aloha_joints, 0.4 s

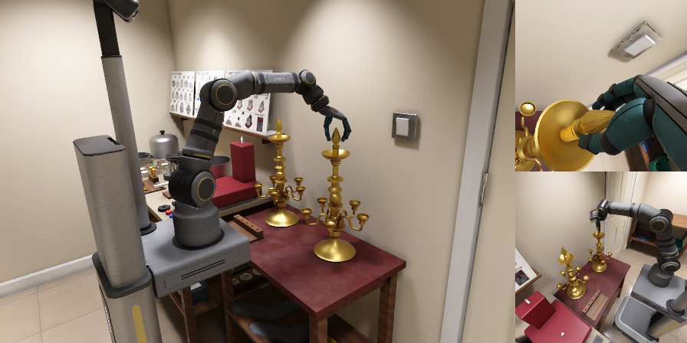R joints -21 21 -23 74 -21 61 53, 575 -36 440, 0 0 -100, 70 -72 0, 33, tips 12 16 105, 20 62 105, 5 62 106. Torso joints 582. Base. Camera -271 -860 704, 51 80 -31, 83 -55 -6
[-0.361, 0.373, -0.397, 1.295, -0.361, 1.069, 0.923, 0.41, 0.012, 0.016, 0.105, 0.020, 0.062, 0.105, 0.005, 0.062, 0.106, 0.582, 0.000, 0.000, 0.000]

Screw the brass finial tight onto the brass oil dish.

[0.060, 0.280, -0.114, 1.393, 0.267, 0.864, -0.401, 0.44, 0.012, 0.015, 0.104, 0.020, 0.064, 0.105, 0.005, 0.064, 0.105, 0.582, 0.000, 0.000, 0.000]
